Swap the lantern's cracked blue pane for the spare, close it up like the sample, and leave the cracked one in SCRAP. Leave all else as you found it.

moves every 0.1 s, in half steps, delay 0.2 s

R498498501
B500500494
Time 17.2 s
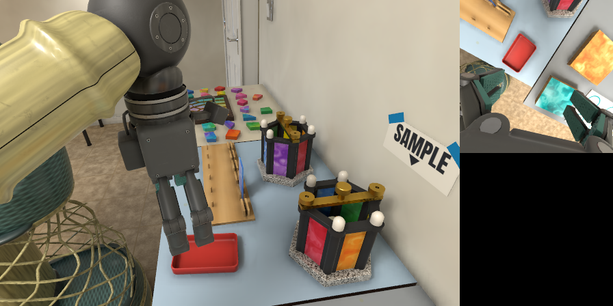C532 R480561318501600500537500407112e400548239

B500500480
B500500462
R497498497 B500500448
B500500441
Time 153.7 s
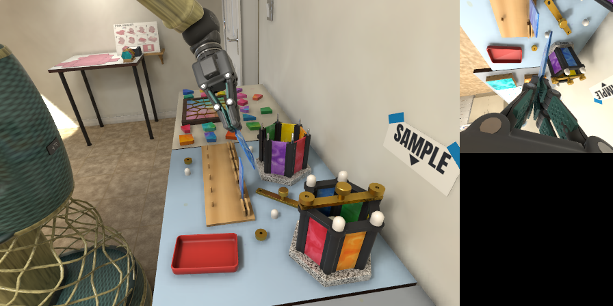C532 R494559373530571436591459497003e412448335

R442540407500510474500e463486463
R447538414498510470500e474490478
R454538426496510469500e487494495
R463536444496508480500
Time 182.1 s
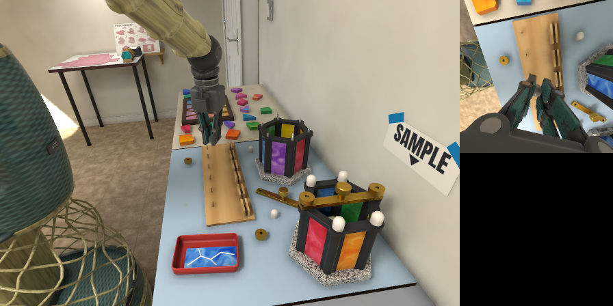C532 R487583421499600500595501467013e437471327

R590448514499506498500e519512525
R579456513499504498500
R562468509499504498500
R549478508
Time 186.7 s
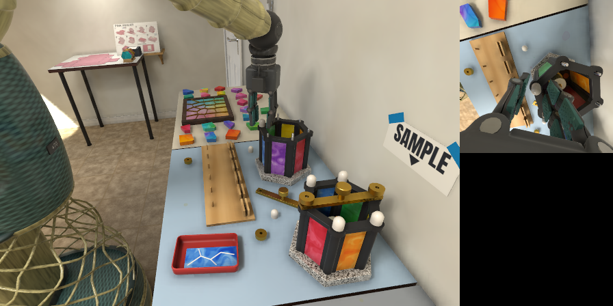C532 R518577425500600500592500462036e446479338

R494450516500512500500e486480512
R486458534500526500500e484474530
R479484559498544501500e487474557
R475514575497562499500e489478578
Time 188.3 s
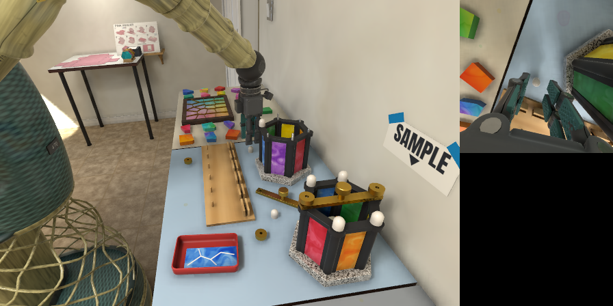C532 R511604446500600500527500404036e447481369

hold
hold
hold
R500514500
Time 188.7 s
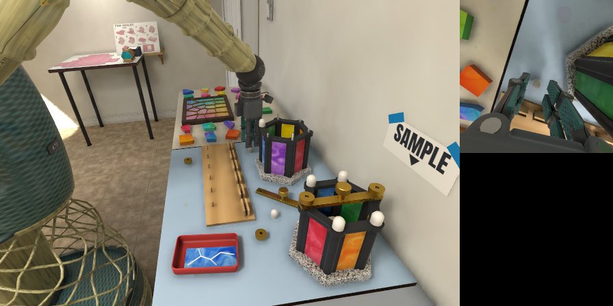C532 R511605446500600500525500403036e447481369

R500530500
R500538500
R500534500
R500520500
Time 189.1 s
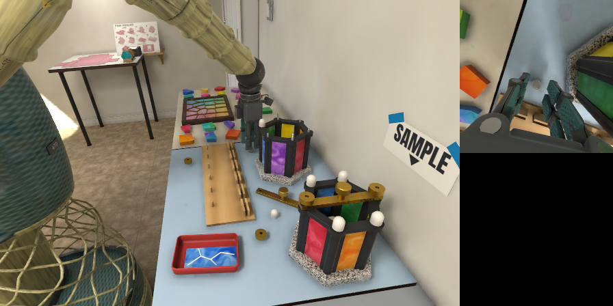C532 R511609446500600500525500403036e449484370

hold
hold
R498500501500500500471
hold
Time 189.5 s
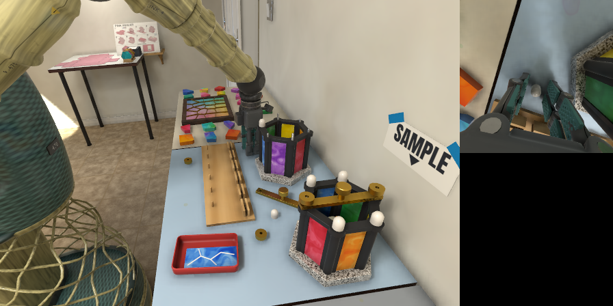C532 R511613446500600500525500403036e449485371

R500500500
hold
hold
hold
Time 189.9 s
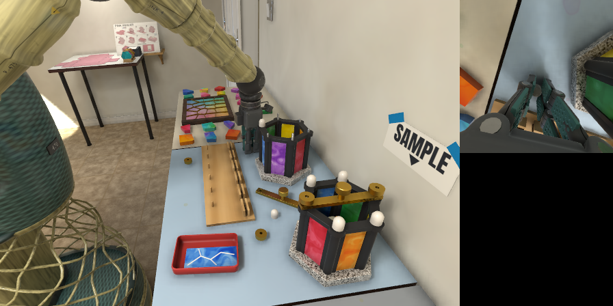C532 R511613446500600500525500403014e449485371

R500484500
R500464500
R498446501
R498436501500502500500e484472483
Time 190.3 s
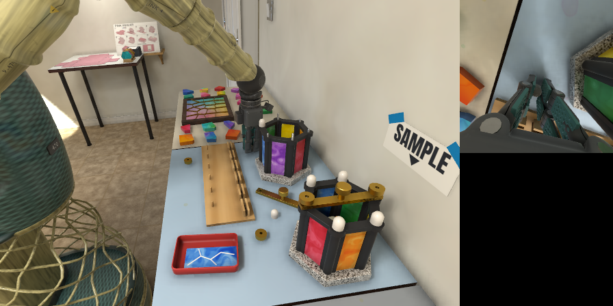C532 R511609446500600500525500403014e448483370

R501428502e481470480
R502422499500504500500e478468483
R506414498e476468484
R513404495500504500500e477468481
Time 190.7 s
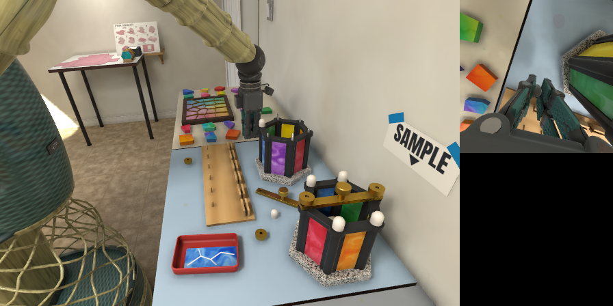C532 R511594446500600500524500403014e444476367

R532404484500504500500
R556408474500506500500
R578426463501506502500
R591448458500506500500
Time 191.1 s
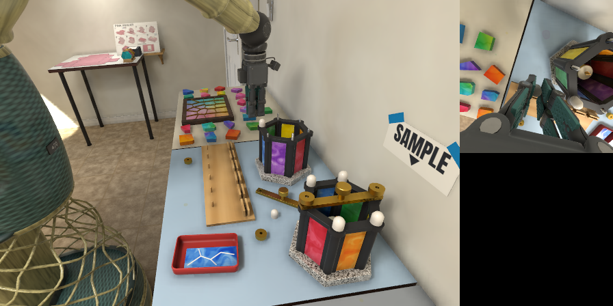C532 R520571442500600500520500402014e440471363

R589470459500506500500e528536495
R579482465497506499500e530538498
R564492471499506498500e525532503
R551502477499504498500e519526505
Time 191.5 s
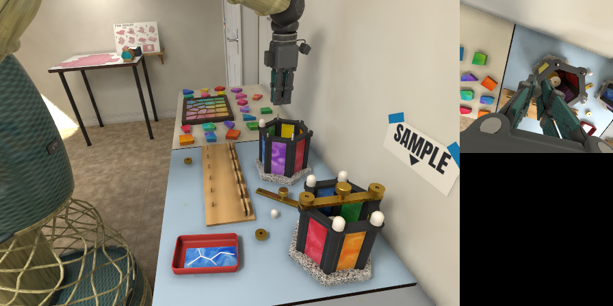C532 R538564433499600500515500401014e446478361

R538514482e519526503
R530522488
R517524493
R506522498500502500500
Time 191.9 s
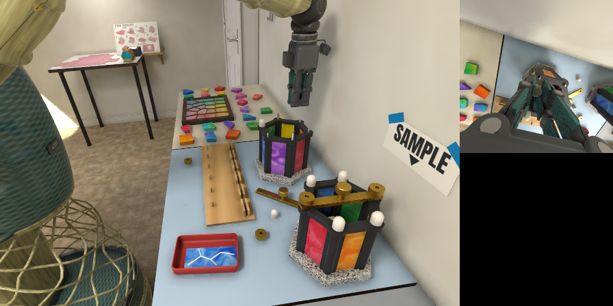C532 R546567430500600500514500401014e450484362

hold
R500504500
hold
hold
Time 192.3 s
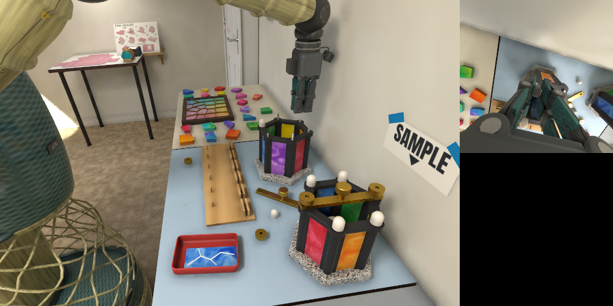C532 R547570429500600500513500401014e451485362

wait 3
R497516499
R497532499
R500534500
R503522501
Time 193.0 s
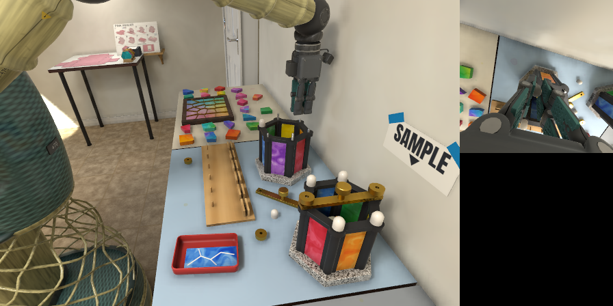C532 R546574429500600500513500401014e451486362

R500516500
R498514501
R498510501
hold
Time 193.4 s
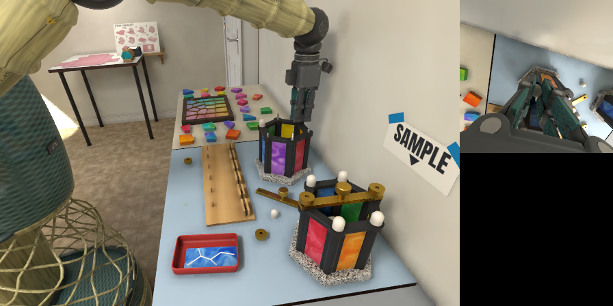C532 R547578429500600500513500401014e452487363

hold
R500518500500500500500
R500528500
R500530500
R500528500
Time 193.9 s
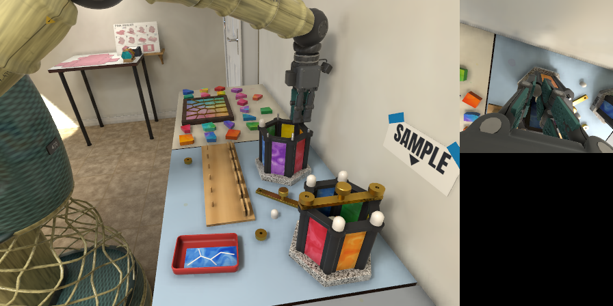C532 R546578429501600500513500401014e452487362

R500520500
R500512500
R500504500
R500496500
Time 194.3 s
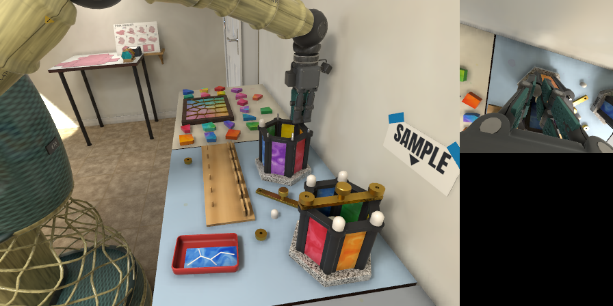C532 R547578429500600500513500401014e452487363

hold
R500494500
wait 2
R500494500499500498522
hold
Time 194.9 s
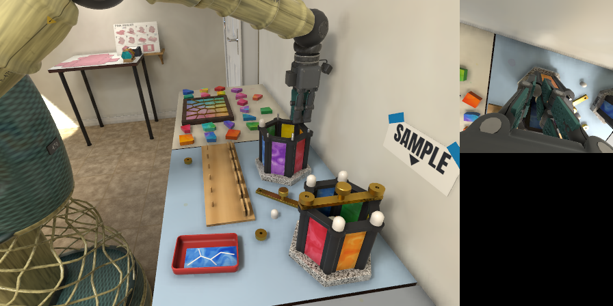C532 R547578429500600500513500401014e452487363

R498498501
hold
hold
hold
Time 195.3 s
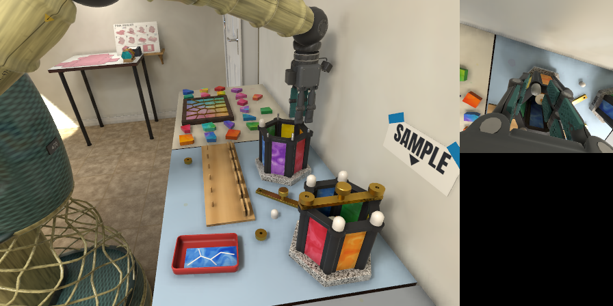C532 R547577429500600500513500401036e452487363

hold
R500480500e499498492
R500460496
R502456473
R507466449
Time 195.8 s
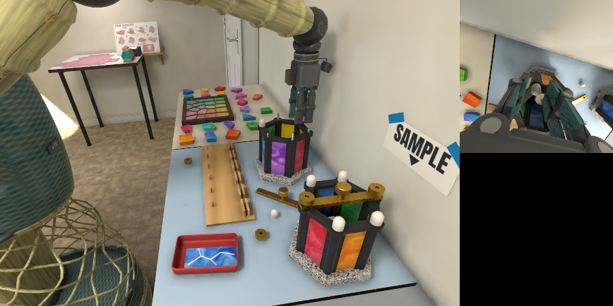C532 R547575429501600500513500401036e451486362

R513482427
R514498418501502502500
R513516408e502504436
R516534398500502500500e504510431
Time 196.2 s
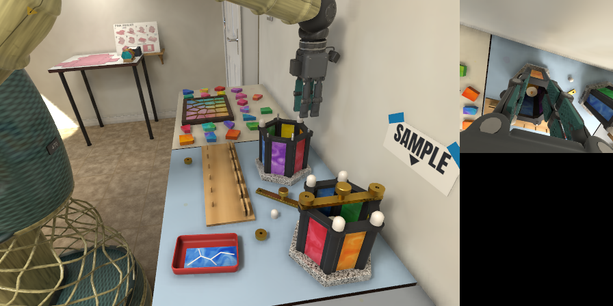C532 R549569417501600500513500401036e450483353

R517556395500502500500e507518434
R515572405500504500500e511524443
R511582428e513530458
R507584449e516532472
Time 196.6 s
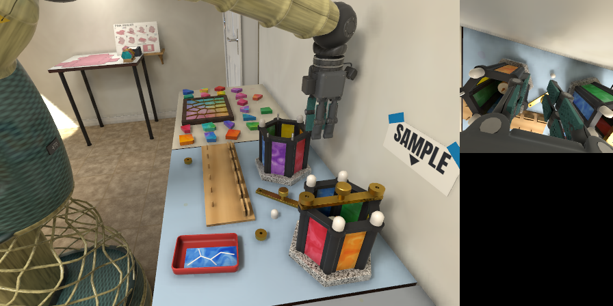C532 R552578395500600501511501401036e451487339

R505574470e515530485
R502560484e513524495
R500550494e511520500
R499542498e511518500
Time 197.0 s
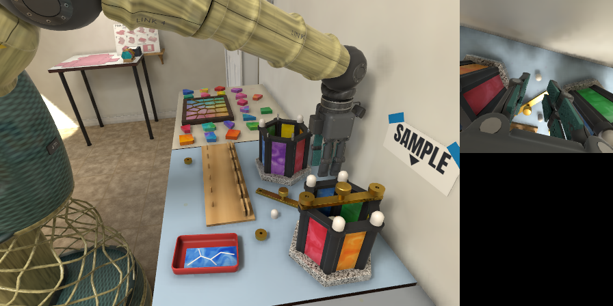C532 R554596385500600501510501401036e455493334

R500534500500502500500e509516501
R500526500e507512501
R500514500e503506501
hold
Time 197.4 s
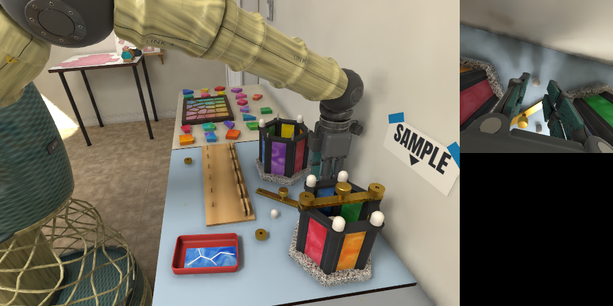C532 R554605384500600500509501400036e457497335

R498498501
hold
hold
hold
